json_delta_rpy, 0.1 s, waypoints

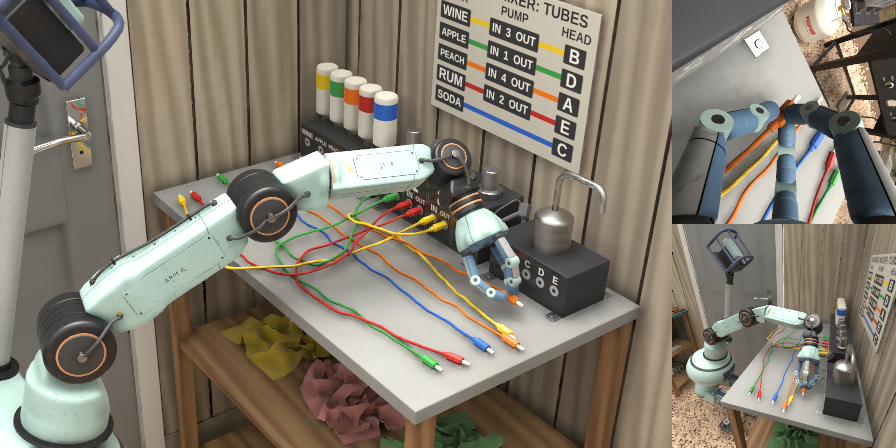R 648 -331 52, 1 -73 -69, -86 -35 36, 8, tips 0 -14 146, 8 4 143, -11 10 146. Base. Camera -453 -1343 975, 51 71 -48, 82 -58 1

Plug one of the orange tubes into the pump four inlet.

{"arm": {"position": {"x": -4.1, "y": 2.9, "z": 15.0}, "rotation": {"roll": 0.3, "pitch": -0.3, "yaw": 7.0}, "grip": 0.00, "thumb": {"thumb_x": 0.0, "thumb_y": 5.2, "thumb_z": -2.4}, "index": {"index_x": -1.0, "index_y": -1.0, "index_z": -1.0}, "middle": {"middle_x": 6.0, "middle_y": -7.1, "middle_z": -4.0}}, "base": {"forward": -0.2, "left": 0.4, "turn_left": 0.0}}
